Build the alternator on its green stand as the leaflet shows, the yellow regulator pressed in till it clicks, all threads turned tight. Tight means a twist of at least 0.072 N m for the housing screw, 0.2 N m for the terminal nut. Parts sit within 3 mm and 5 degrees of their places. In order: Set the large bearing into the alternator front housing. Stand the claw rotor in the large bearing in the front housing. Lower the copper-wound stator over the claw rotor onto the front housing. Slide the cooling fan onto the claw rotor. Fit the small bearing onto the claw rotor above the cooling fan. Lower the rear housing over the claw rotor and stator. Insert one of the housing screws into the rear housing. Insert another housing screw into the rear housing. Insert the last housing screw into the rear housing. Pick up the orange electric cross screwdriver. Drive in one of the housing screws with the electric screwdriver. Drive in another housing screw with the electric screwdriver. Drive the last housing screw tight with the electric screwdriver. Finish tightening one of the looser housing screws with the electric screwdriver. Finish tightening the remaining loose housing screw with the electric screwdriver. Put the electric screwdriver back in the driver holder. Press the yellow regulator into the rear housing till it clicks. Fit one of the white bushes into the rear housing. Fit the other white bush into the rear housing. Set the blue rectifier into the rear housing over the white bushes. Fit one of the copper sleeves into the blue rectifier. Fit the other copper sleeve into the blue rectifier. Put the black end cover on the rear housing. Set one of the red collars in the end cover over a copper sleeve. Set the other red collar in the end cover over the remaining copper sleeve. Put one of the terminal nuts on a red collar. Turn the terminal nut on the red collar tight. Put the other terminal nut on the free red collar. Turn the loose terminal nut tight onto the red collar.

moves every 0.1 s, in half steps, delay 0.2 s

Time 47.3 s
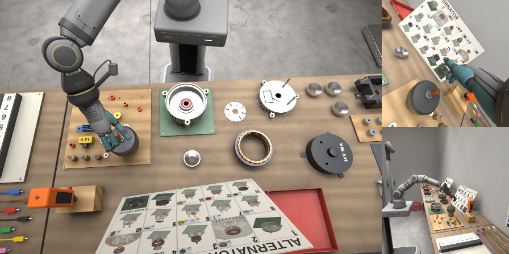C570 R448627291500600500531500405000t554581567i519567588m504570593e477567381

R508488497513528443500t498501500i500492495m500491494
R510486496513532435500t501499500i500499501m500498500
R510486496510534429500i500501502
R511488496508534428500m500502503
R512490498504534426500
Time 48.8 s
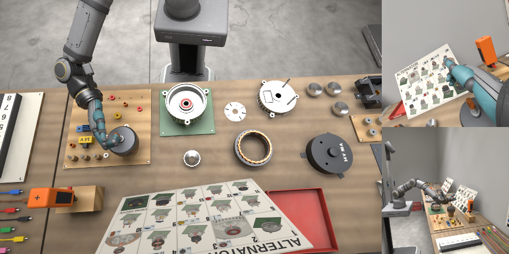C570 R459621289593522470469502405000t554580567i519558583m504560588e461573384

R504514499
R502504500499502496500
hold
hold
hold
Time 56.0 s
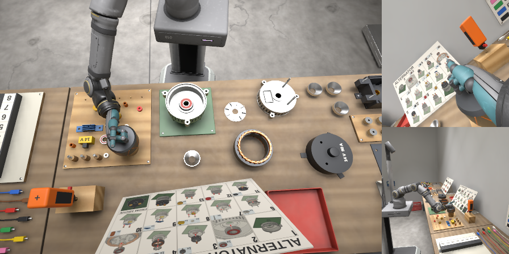C570 R461635289593502462462504407000t546584565i519539547m504539547e457583381

R496488503t506497501
R496486503t506498501
R496484501t502499501
R496482501t498501500
R496480503t496502499
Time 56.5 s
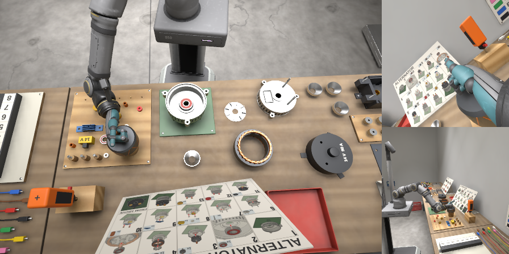C570 R461635289593501462462505407000t552581566i519538547m504538546e457582381

R496482503t496502499
R496486503t496502499
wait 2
R496486503
Rt499500500
R496482503
R498480502
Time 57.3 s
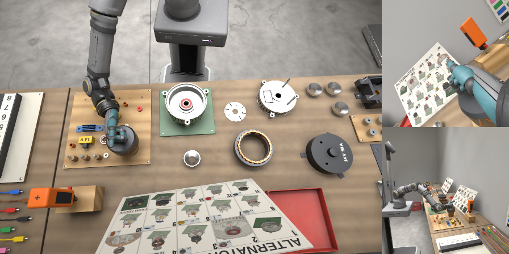C570 R461633289593501462462505407000t547584566i519539547m504539546e457582381

R498478500
R498486500i500504498
hold
R498490500
hold
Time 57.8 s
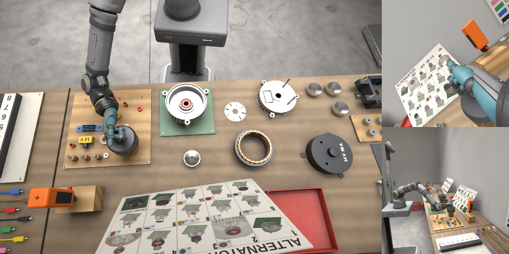C570 R461631289593501462462505407000t546584566i519540547m504538545e457580382

Ri501504499
hold
hold
R500498502500500500500
hold
hold
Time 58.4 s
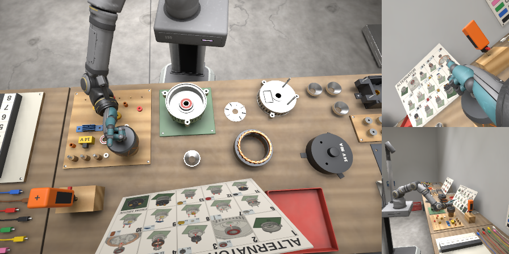C570 R461631289593502462462505407000t546584566i520540548m504538545e458580382

hold
hold
Ri500502495m500503495
Rt502499500i500499502m500500504
Rt506498501i499503520m500503523
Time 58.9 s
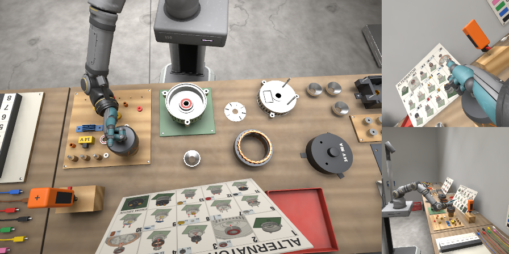C570 R461631289593501463463505407000t546584566i520540548m504538545e458580382

Rt507497501i499514533m500516539
Rm500522537
Rt504498501i500514516m500520522
Ri500508506m500510507
Rm500501500
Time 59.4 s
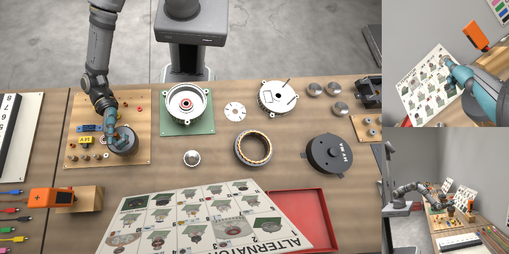C570 R461631289593501463463505407000t552581567i519549577m504551582e458580382

Rm500499499
hold
hold
R496484501
R494468499500500502500
R494452499
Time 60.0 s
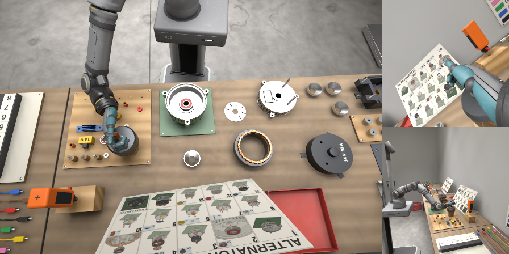C570 R461631289593502462462505407000t554580567i519555580m504556585e458580382

R498448500
R500460500
hold
hold
hold
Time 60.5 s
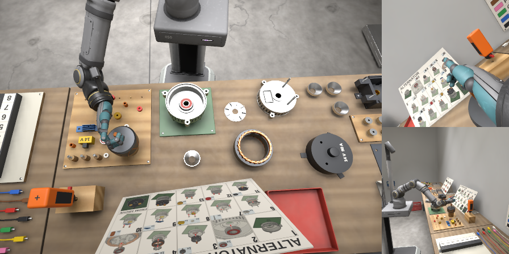C570 R461622289593503462462505408000t554580567i519555580m504556585e459575384

hold
Rt501498501i500500502
Rt509482512i500505514m500503505
Rt505455528i500518524m500513514
Rt482431536i501530521m501523518
Rt456428528i502529510m501529515
Rt454447513
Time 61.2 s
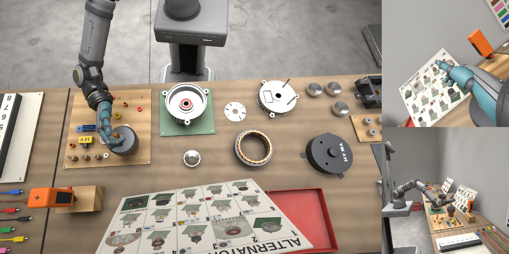C570 R461622289593502462462505407000t563557584i518565600m504563594e459575384

Rt468468500m501513502
hold
Rt493493498
R496498501501500506500t497507500i500495501m500493500
R490496502505498515500t498515501i500489501m500487500
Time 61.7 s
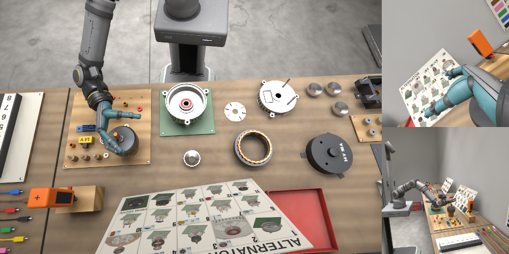C570 R461622289593502462462505407080t515491604i520589604m505589605e459575384

R482494503509496531500t499512501i500488501
R476492504516492546500t500509500i500488500m500488500
R472492505520490559500t500505499i500489500m500488500
R468492505522488569500i500489500m500488500
R468496505520488572500t500507499i500490500m500490500
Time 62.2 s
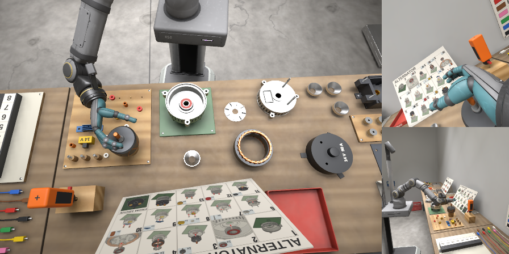C570 R458622290592517465464504407060t513504606i520576606m505577605e461572385

R468498505520488572500t500511500i500496500m500495500
R472502503517490566500t500501500m500499500
R474508502516492560500t501514498i499492498m500492498
R480518501512492549500t500501500i500498500m500499500
R486526502508494535500t500502500i500499500
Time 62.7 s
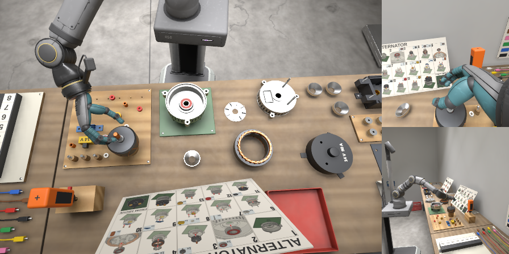C570 R451622291574564478471501404039t513512605i520565606m505564605e467567385

R492524501506496521500t499499501
R496516501i500501500
R498506500501500504500t500501500
hold
hold
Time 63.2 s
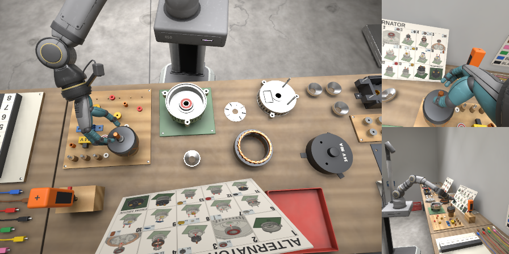C570 R448627292556581485474500403035t513515605i520563605m505563605e470566384

hold
R500514500
R500528500
R498542500502500502500
R498546500
R500540500
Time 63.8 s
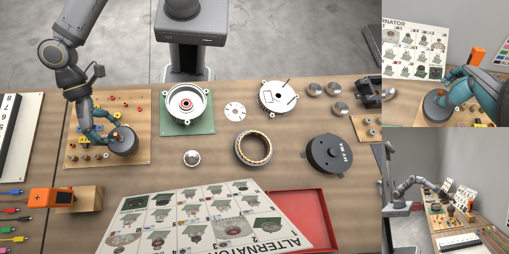C570 R448629292556582485474500403034t513516604i520563605m505563605e470567384

R500532500
R500518500
hold
R500502500
Rt500503500i500497500m500498500
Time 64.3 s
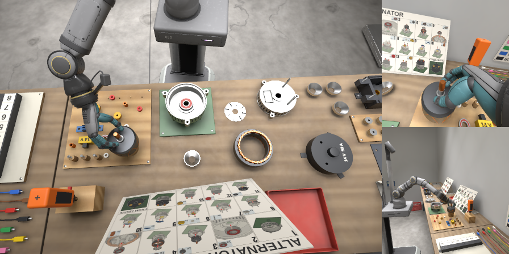C570 R448637292555582486474500403034t513516604i520563605m505563605e469569383

Rt500505500i500495500m500495500
hold
Rt500505500i500495500m500495500
Rt500504500i500495500m500495500
Rt500504500i500495500m500495500
